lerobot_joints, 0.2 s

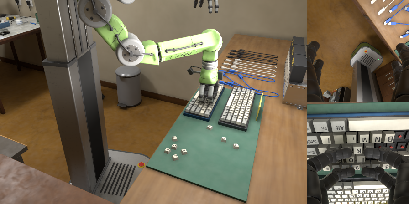R joints -27 4 19 74 140 114 93, 480 -10 838, 9 -1 -100, 24 97 1, 16, tips 18 -16 131, 18 17 131, -18 13 131, -18 -13 130. L joints 39 -5 93 30 106 163 -168, 424 476 1116, 0 0 -100, 56 -83 0, 126, tips 18 74 147, 18 -74 147, -18 -74 147, -18 74 147. Torso joints 807. Base. Camera 429 -938 1378, -17 84 -52, 98 20 0
{"right_j1.pos": -26.6, "right_j2.pos": 4.5, "right_j3.pos": 19.0, "right_j4.pos": 73.8, "right_j5.pos": 140.0, "right_j6.pos": 113.5, "right_j7.pos": 92.9, "right_grip.pos": 13, "right_thumb_x.pos": 18.4, "right_thumb_y.pos": -15.6, "right_thumb_z.pos": 130.8, "right_index_x.pos": 18.4, "right_index_y.pos": 16.5, "right_index_z.pos": 130.8, "right_middle_x.pos": -18.4, "right_middle_y.pos": 13.2, "right_middle_z.pos": 130.6, "right_ring_x.pos": -18.4, "right_ring_y.pos": -12.9, "right_ring_z.pos": 130.5, "left_j1.pos": 39.1, "left_j2.pos": -5.4, "left_j3.pos": 93.3, "left_j4.pos": 30.2, "left_j5.pos": 106.3, "left_j6.pos": 163.4, "left_j7.pos": -168.4, "left_grip.pos": 100, "left_thumb_x.pos": 18.4, "left_thumb_y.pos": 74.0, "left_thumb_z.pos": 146.6, "left_index_x.pos": 18.4, "left_index_y.pos": -74.1, "left_index_z.pos": 146.5, "left_middle_x.pos": -18.4, "left_middle_y.pos": -74.1, "left_middle_z.pos": 146.5, "left_ring_x.pos": -18.4, "left_ring_y.pos": 74.1, "left_ring_z.pos": 146.5, "t1.pos": 807.4, "forward.pos": 0.0, "left.pos": 0.0, "turn_left.pos": 0.0}

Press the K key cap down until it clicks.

{"right_j1.pos": -26.6, "right_j2.pos": 4.5, "right_j3.pos": 19.0, "right_j4.pos": 73.9, "right_j5.pos": 140.0, "right_j6.pos": 113.5, "right_j7.pos": 92.9, "right_grip.pos": 9, "right_thumb_x.pos": 18.4, "right_thumb_y.pos": -10.6, "right_thumb_z.pos": 130.8, "right_index_x.pos": 18.4, "right_index_y.pos": 13.5, "right_index_z.pos": 130.8, "right_middle_x.pos": -18.4, "right_middle_y.pos": 9.2, "right_middle_z.pos": 130.6, "right_ring_x.pos": -18.4, "right_ring_y.pos": -8.9, "right_ring_z.pos": 130.5, "left_j1.pos": 39.1, "left_j2.pos": -5.4, "left_j3.pos": 93.4, "left_j4.pos": 30.2, "left_j5.pos": 106.3, "left_j6.pos": 163.5, "left_j7.pos": -168.4, "left_grip.pos": 100, "left_thumb_x.pos": 18.4, "left_thumb_y.pos": 74.0, "left_thumb_z.pos": 146.6, "left_index_x.pos": 18.4, "left_index_y.pos": -74.1, "left_index_z.pos": 146.5, "left_middle_x.pos": -18.4, "left_middle_y.pos": -74.1, "left_middle_z.pos": 146.5, "left_ring_x.pos": -18.4, "left_ring_y.pos": 74.1, "left_ring_z.pos": 146.5, "t1.pos": 807.4, "forward.pos": -0.2, "left.pos": 0.0, "turn_left.pos": 0.0}
